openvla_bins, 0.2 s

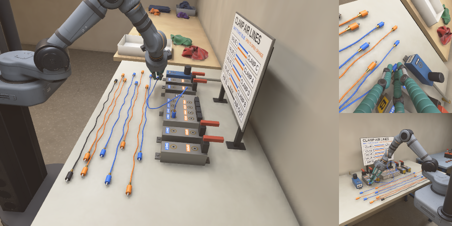R -61 -190 1169, -2 31 95, 7 -95 31, 17. Base. Camera 1362, 10 -83 -54

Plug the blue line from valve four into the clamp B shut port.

131 107 110 99 118 106 0 128 128 128
